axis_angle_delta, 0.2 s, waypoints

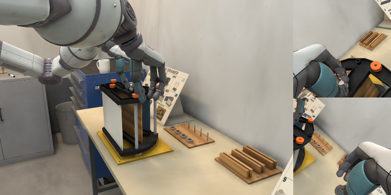R 642 -305 324, 0 0 -100, 97 26 0, 20, tips 21 38 153, 33 78 154, 9 78 154. L 700 -11 284, 6 -2 -100, -96 25 -7, 5, tips 22 -45 153, 34 -68 155, 9 -71 154. Base. Camera 330 -981 547, 40 87 -30, 91 -42 -1

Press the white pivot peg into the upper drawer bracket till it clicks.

right position: 0.0 0.0 -0.1; rotation: -0.38 0.11 0.92 0.5; gripper: 2.1; thumb: 0.0 0.0 0.0; index: 0.0 -0.1 0.0; middle: 0.0 0.0 0.0
left position: 0.0 0.0 -0.7; rotation: -0.02 0.97 -0.22 0.2; gripper: 0.0; thumb: 0.1 -0.7 -0.2; index: -0.1 0.3 -0.1; middle: 0.0 0.3 0.0
base: -0.1 0.0 0.0
